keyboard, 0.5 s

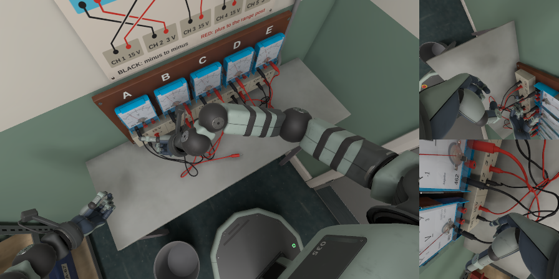R -183 615 239, -97 22 13, 23 96 14, 59, tips 13 -11 103, 13 86 105, 6 36 62, -8 34 55. L -274 594 88, 54 5 84, 7 -100 2, 11, tips 14 -23 90, 14 -56 92, 5 -36 62, -9 -34 55. Base. Camera 762, -1 93 38, 100 1 0

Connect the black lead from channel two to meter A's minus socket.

R> x23 thumb 0 18 2 index -1 -18 2
